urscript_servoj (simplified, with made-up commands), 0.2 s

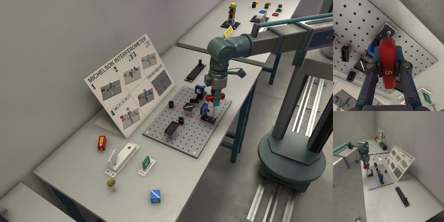R joints 35 96 102 102 0 -96 -167, 588 -383 138, 0 0 -100, 75 66 0, 15. Torso joints 685. Base. Camera 1318 -129 800, -61 -41 -68, -51 86 -6
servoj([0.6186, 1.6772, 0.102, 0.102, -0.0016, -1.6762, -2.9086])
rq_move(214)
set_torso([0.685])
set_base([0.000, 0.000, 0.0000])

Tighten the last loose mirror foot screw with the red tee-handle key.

servoj([0.6187, 1.6756, 0.102, 0.102, -0.0013, -1.6743, -2.9117])
rq_move(255)
